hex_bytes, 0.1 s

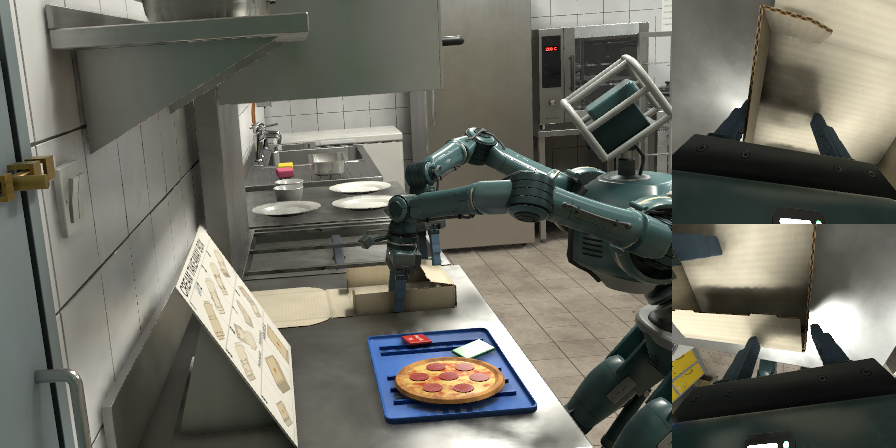R 191 516 1888, 4 97 -25, -27 25 93, 71. L 94 559 1729, -16 99 -3, -8 2 100, 79. Base. Camera 575, -1 21 98, 100 7 0

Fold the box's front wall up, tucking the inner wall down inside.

7FB8058067F27EF7E45998077E47B5800800800323800800800
